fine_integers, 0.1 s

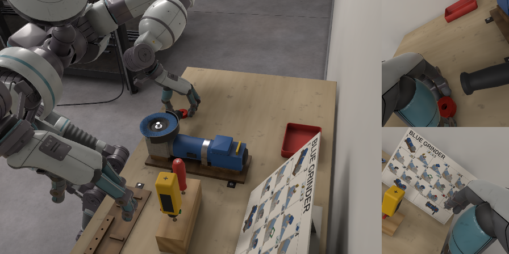R 589 -619 312, 0 0 -100, 100 0 0, 119, tips 21 -14 152, 34 129 154, 9 130 155. L 550 8 22, 1 -1 -100, -97 -25 -1, 43, tips 21 -27 153, 34 -89 154, 9 -91 154. Base. Camera 908 -952 817, -25 72 -65, 96 25 -9
58897,-61919,31227,22218,22209,5,11900,2134,-1364,15189,3384,12937,15369,906,13023,15452,54976,802,2162,24869,-19172,286,4302,2065,-2697,15281,3354,-8932,15404,875,-9148,15430,0,0,0

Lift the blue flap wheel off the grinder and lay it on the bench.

58886,-61921,31232,22217,22209,5,11900,2125,-1353,15192,3307,12953,15363,873,13024,15452,54976,802,4462,24871,-19172,286,4436,2165,-2497,15281,3351,-8964,15402,873,-9163,15431,-6,14,4
